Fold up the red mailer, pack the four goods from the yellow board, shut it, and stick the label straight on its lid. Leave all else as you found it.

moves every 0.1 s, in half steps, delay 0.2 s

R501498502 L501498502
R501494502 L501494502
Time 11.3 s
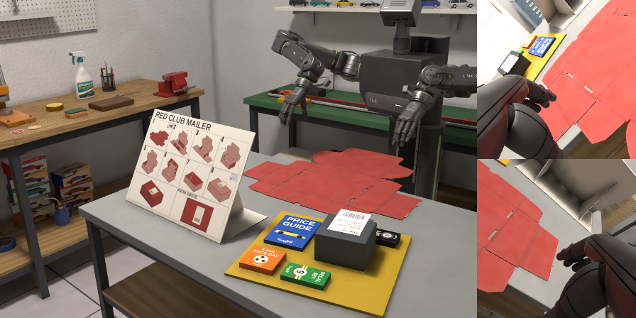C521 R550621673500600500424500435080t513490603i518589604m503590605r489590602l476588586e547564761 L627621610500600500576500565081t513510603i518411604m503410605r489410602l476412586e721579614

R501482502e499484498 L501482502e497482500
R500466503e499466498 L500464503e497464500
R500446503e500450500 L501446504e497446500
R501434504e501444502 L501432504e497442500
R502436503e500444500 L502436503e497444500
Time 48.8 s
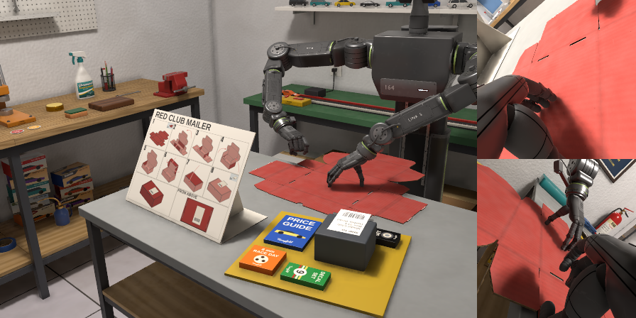C521 R551649653518594471549466420025t514513591i513566591m505536562r492534556l482532550e541575743 L582655605497600500598503482081t513510602i518411604m504411605r490410602l476412586e667573582

R530542530
R529544526501504502500
R523544515
R518540503500502500500
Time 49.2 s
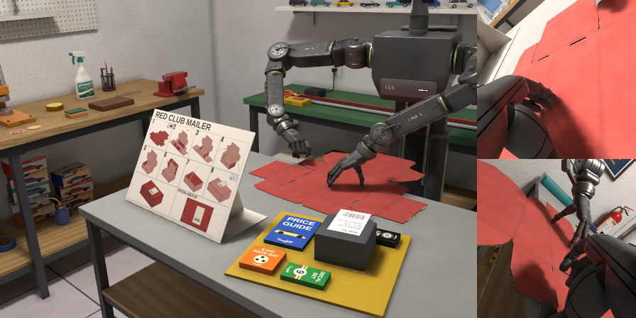C521 R554654657517594470548466419025t514513591i513566591m505536562r492534556l482532550e542575744 L582655605497600500598503482081t513510602i518411604m504411605r490410602l476412586e667573582

R516528492
R520516484
R522506477
R524500475
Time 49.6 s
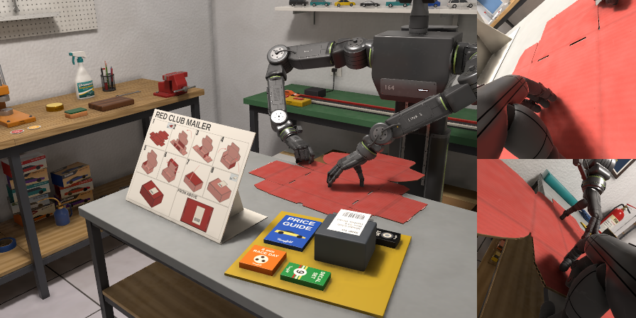C521 R557660658517594470547466419025t514513591i513566591m505536562r492534556l482532550e542578743 L582655605497600500598503482081t513510602i518411604m504411605r490410602l476412586e667573582

R517488483e500506497
R511474488e503496510 Lm499520502
R506460492
R507450489
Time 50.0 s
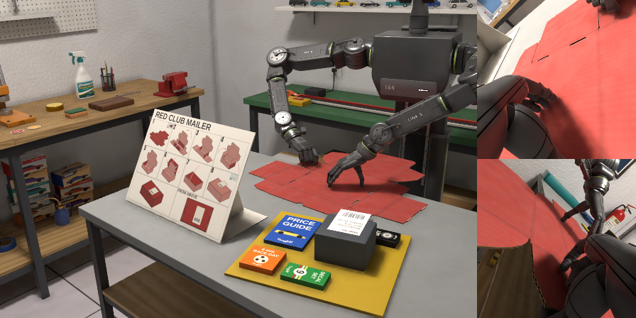C521 R560660654517594470547466419025t514513591i513566591m505536562r492534556l482532550e541579741 L582655605497600500598503482081t513510602i518411604m504411605r490410602l476412586e667574582

R513444481
R520440471 Lt504497500m500520502
R525444458
R531450449t499500499
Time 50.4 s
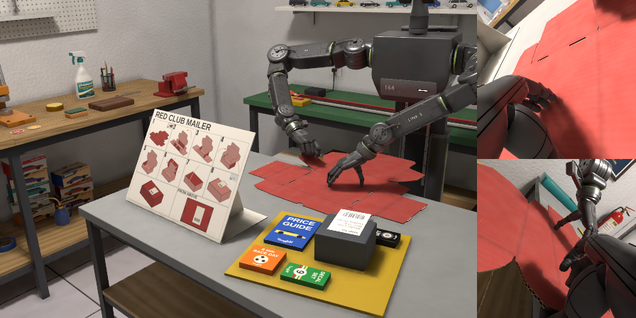C521 R562651652517594470547466419026t514513591i513566591m505536562r492534556l482532550e542577744 L582655605497600500598503482081t512510602i518411604m503411605r490410602l476412586e667574582

R539464440
R543476436503500500500
R546494434505500503500
R548508435508500504500t500501500
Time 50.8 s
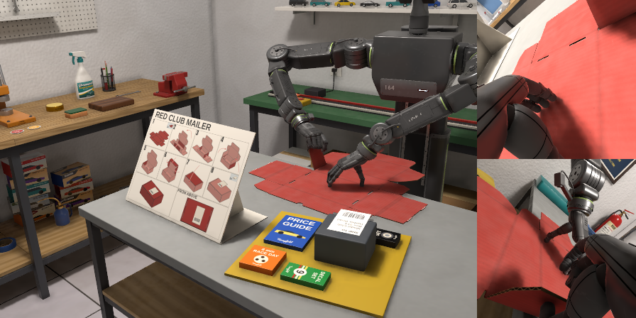C521 R567644644517594470547466419026t513513590i513566591m505536562r492534556l482532550e540577741 L582655605497600500598503482081t513510602i518411604m503410605r490410602l476412586e667574582

R550524441509500505500
R548536448511500507500t501501500
R541546459511502507500
R533550468511502507500 Lm500520502
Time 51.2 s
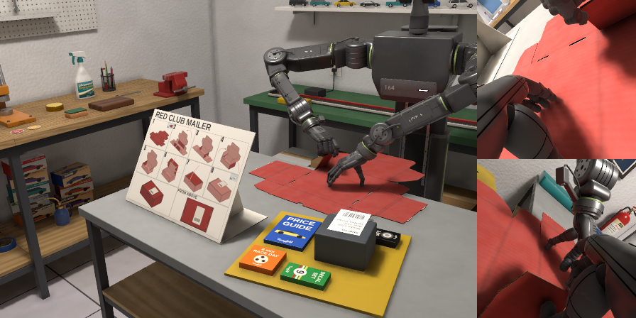C521 R575646634515596475548471417025t513513590i513566591m505536562r492534556l482532550e536578728 L582655605497600500598503482081t513510602i518411604m503410605r490410602l476412586e667574582

R523550478509502505500
R516542484507500505500
R510528490
R506514495t500499500
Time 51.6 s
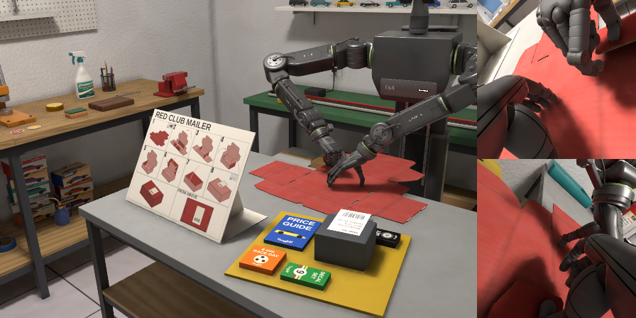C521 R580654629511598481548478415025t514514590i513566591m505536562r492534556l482532550e535582716 L582655605497600500598503482081t513510602i518411604m503410605r490410602l476412586e667574582

hold
R500508497
R495490504497500497500t501499501 Lt504497501
R486470511493500495500 Lm501520502
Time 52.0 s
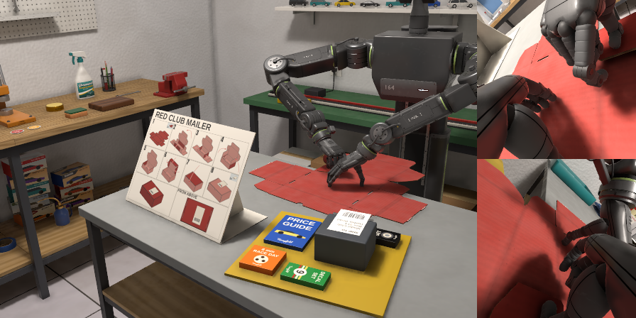C521 R580655628510598482549480415025t513514590i513566591m505536562r492534556l482532550e535583714 L582655605497600500598503483081t513510602i518411604m503410605r490410602l476412586e667574582

R477452522491500495500t501499501
R470444533491500495500
R465446539
R461450545t500499500 Lt502497501
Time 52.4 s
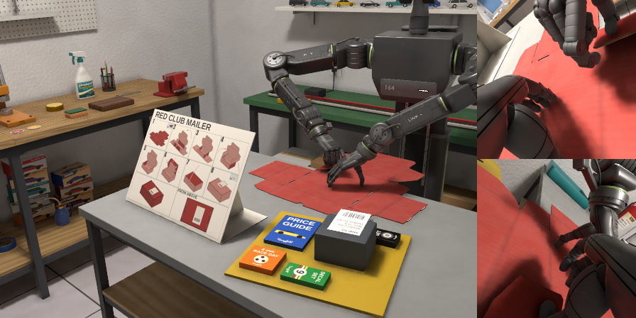C521 R578650630512597479548476416025t514513591i513566591m505536562r492534556l482532550e535580718 L582655605497600501598503483081t514510602i518411604m504410605r490410602l476412586e667574582

R461452547501500502500t499500500
R462452542505502503500
R461450506515510506500 Lt502497500
R455450462522520508500e489472468
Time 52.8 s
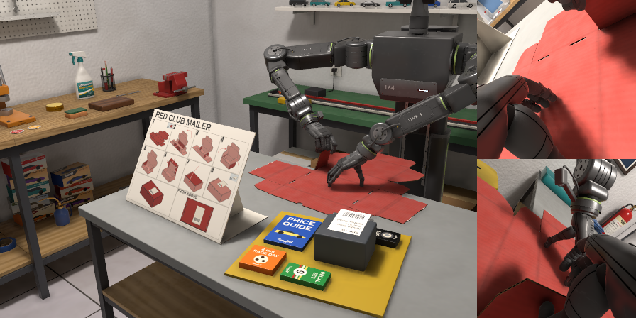C521 R571642638512597477548474416026t514513591i513566591m505536562r492534556l482532550e537575730 L582655605497600500598503483081t514510602i518411604m504411605r490410602l476412586e667574582

R437466420525540508500
R418484397523556509500
R408502384521568506500
R410512377521574503500 Lt503497501
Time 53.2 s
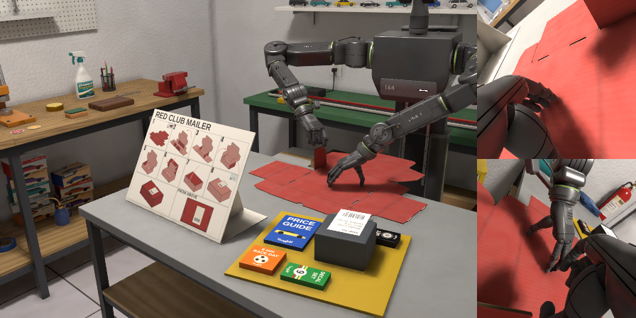C521 R562635633506599488537486408025t513513591i513566591m505536562r492534556l482532550e536571729 L582655605497600500598503483081t513509602i518411604m504410605r490410602l476412586e667574582

R420522371523578502500e500496358
R431530365523582499500e511502341
R439536359524584498500 Le487504506
R444540360524582498500 Lm499519502
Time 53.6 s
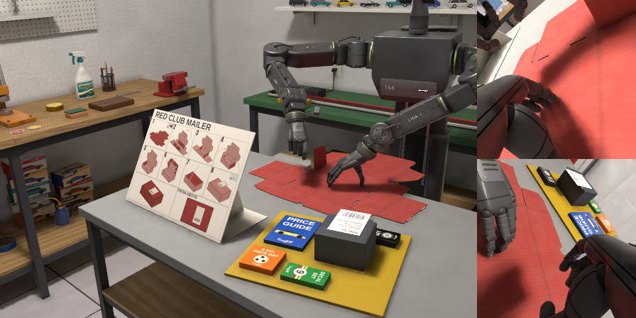C521 R547637613503600500496500400025t513513591i513566591m505536562r492534556l482532550e534570709 L582655605497600500598503483081t514510602i518411604m504411605r490410602l476412586e667574582

R454548378522574498500
R466558401517560499500
R480570438510538500500
R492576468504520502500 Lt502497500
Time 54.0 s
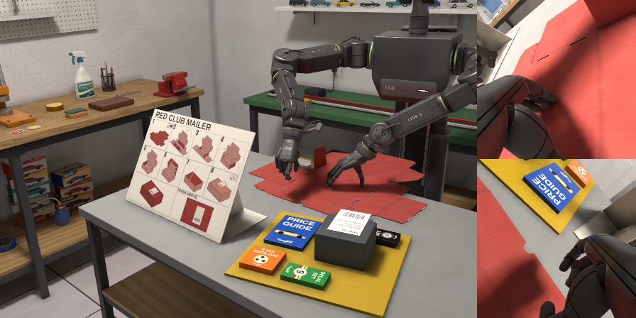C521 R537644591509599512453515413025t513513591i513566591m505536562r492534556l482532550e540572681 L582655605497600501598503482081t514510602i518411604m504411605r490410602l476412586e667573583

R498560488
hold
hold
hold
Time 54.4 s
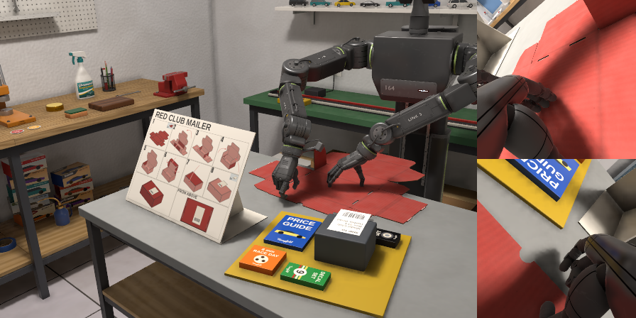C521 R536654586511598515442518421025t513513591i513566591m505536562r492534556l482532550e547580669 L582655605497600501598503482081t513509602i518411604m503410605r490410602l476412586e667573583

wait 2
Lt503497501
hold
R501502502
Lm500519502
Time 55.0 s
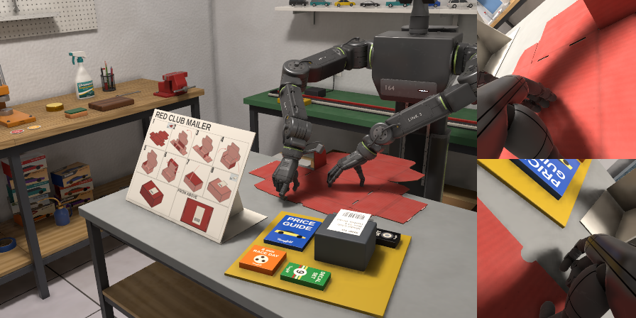C521 R536655586510598514442517420025t513513591i513566591m505536562r492534556l482532550e548581668 L582655605497600501598503482081t513510602i518411604m503410605r490410602l476412586e667573583

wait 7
R501508502
R501516502
R503520503
R505518503
R508510506 Lm500518502
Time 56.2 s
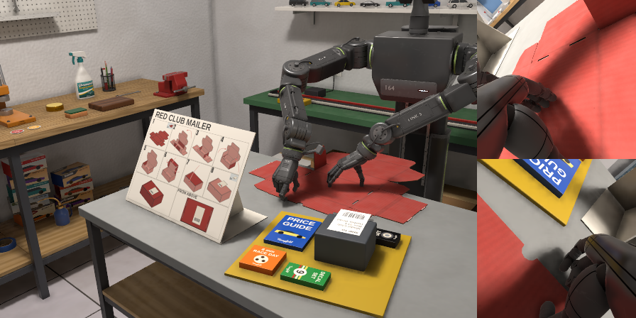C521 R536656586510598514442517420025t513513591i513566591m505536562r492534556l482532550e548581669 L582655605497600501598503482081t513509602i518411604m503410605r490410602l476412586e667573583

R512506511
R514504514
R514504514i500500502 Lt502498500
hold
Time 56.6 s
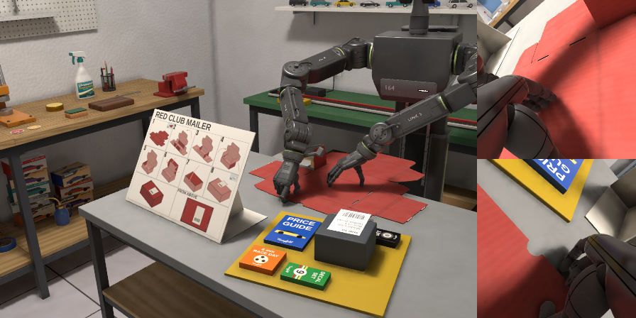C521 R536658587510599514442517420025t513513591i513566590m505536562r492534556l482532550e547582669 L582655605497600500598503482081t513509602i518411604m503410605r490410602l476412586e667573583

R508506506502500499500
Ri500497502
Ri500496502
Ri500495502 Lt502497501
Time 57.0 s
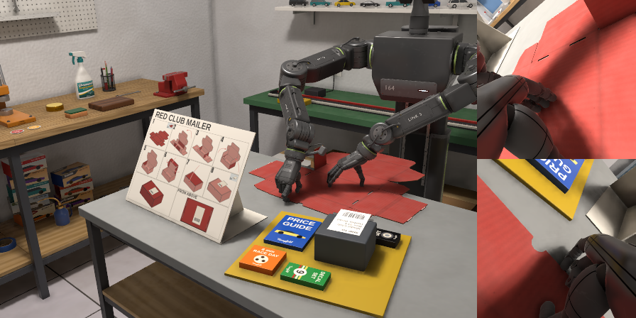C521 R538658588510599513442516420027t513513591i513569591m505536562r492534556l482532550e546581671 L582655605497600501598503483081t513509602i518411604m503410605r490410602l476412586e667573583

Ri500494501
hold
Ri501493501 Lm500518503
hold
Ri501492501
Ri501492500
Ri501491500
hold
Ri501491500
Lm499519502
Ri501490500
Ri501490499
Ri501489499
hold
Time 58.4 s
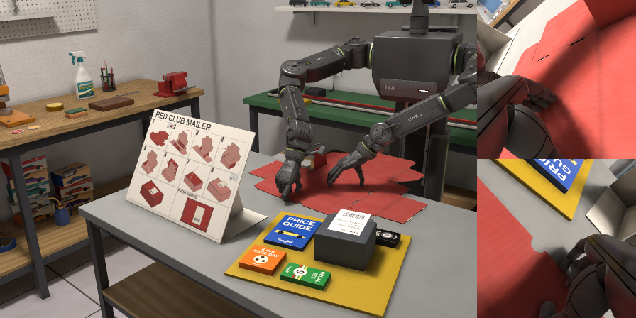C521 R538658588510599513442516420026t513513591i513568592m505536562r492534556l482532550e546581671 L582655605497600501598503483081t514509602i518411604m503410605r490410602l476412586e667573583

hold
hold
Ri502488499 Lm500518502
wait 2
Lm499518502
Ri502488498
hold
Ri502487498
Lt501498500
Lt500497501m500512502
Ri501490499 Lm500511502
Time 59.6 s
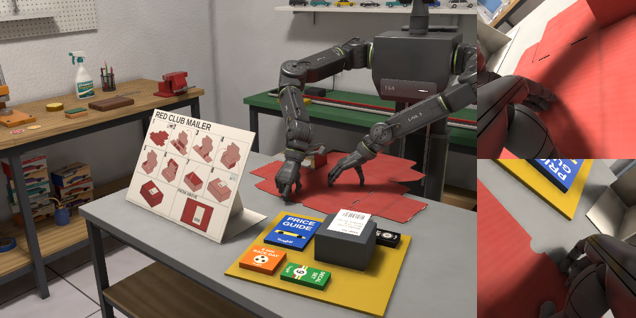C521 R538658588510599513442517420025t513513591i513565591m505536562r492534556l482532550e546581671 L582655605497600501598503483081t514509602i518411604m503414605r490410602l476412586e667573582

R504506505505500496500i501491499 Lt499497500m499510502
R504506505511500491500 Lt499497500m499508502
R504504505517500489500 Lt498497500m499507503
R504502505520500486500i501492499e519504469 Lm499506503
R505500503518498488500 Lm499506503
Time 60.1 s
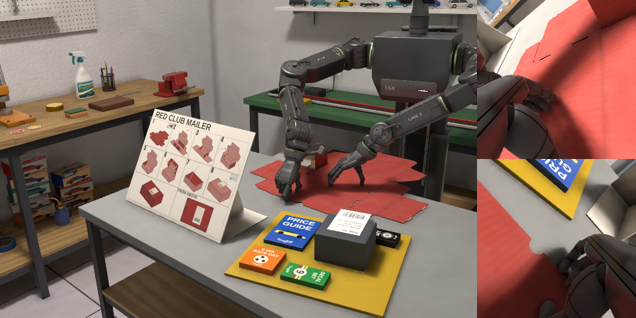C521 R538658588511598514442518421024t513513591i513564591m505536562r492534556l482532550e547581670 L582655605497600501598503483081t515510602i518411604m503416605r490410602l476412586e667573582

R505498503514498489500 Lm499505503
R505496506509498492500i501492499 Lt497498501m499504503
R505494506506498495500 Lm499503503
R505490506 Lm499502503
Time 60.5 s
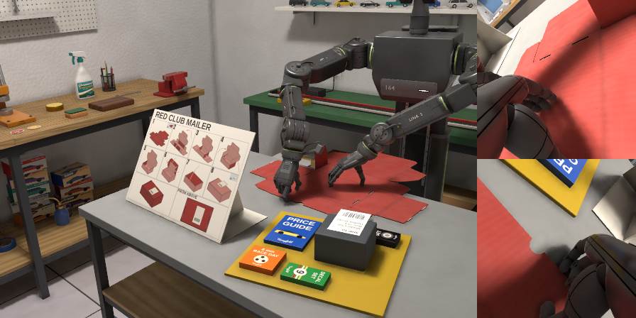C521 R538657588518595524444530423025t513513591i513565592m505536562r492534556l482532550e549581666 L582655605497600501598504483081t515509602i518411604m504415605r490410602l476412586e667573582

R504488505504498499500 Lm499501502
R504486505 Lm498500502
R505486506i502489497 Lm498499502
R505486506502496499500 Lt496498500m498498502
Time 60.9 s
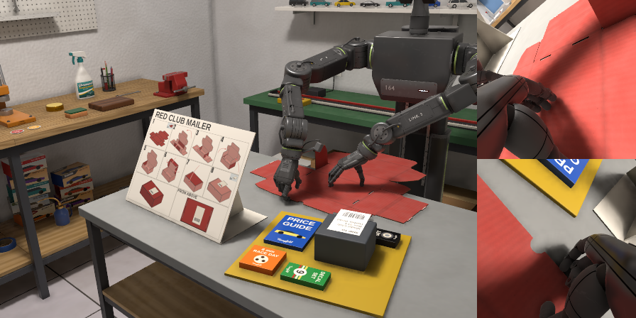C521 R538655589520594527445533423026t513513591i513567593m505536562r492534556l482532550e549581666 L582655605496600501598504483081t515509603i518411604m504415606r490410602l476412586e668573582

R506484508 Lm498497502
R506486508i502488496 Lm498496502
Ri502487496
Lm498495501
